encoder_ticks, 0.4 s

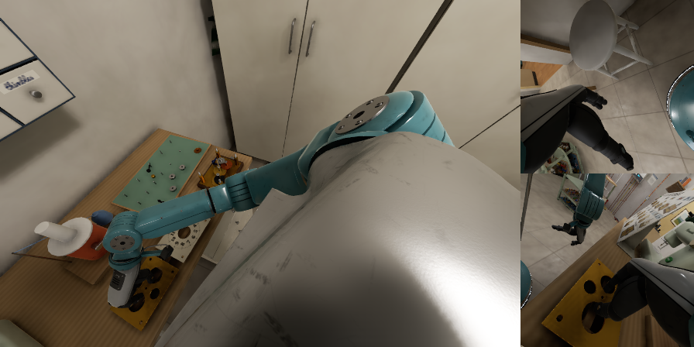R joints 42 0 -61 75 56 -67 -47, 373 118 781, 0 1 -100, -18 98 1, 12, tips 15 27 124, 15 65 125, 7 44 70. L joints -17 37 -34 102 7 -83 80, 103 306 611, -63 -10 -77, -52 -68 51, 96, tips 15 12 123, 21 -106 124, 4 -106 125. Torso joints 319. Base. Camera 104 -59 1362, 31 -46 -83, -83 -56 0
2526,2043,1355,2907,2690,1288,1517,12,15,27,124,15,65,125,7,44,70,1854,2464,1657,3204,2130,1103,2961,96,15,12,123,21,-106,124,4,-106,125,319,0,0,2048

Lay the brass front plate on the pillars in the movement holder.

2529,2046,1356,2919,2690,1280,1526,0,16,44,120,18,49,120,7,44,65,1854,2464,1657,3204,2130,1103,2961,96,15,12,123,21,-106,124,4,-106,125,319,0,0,2048
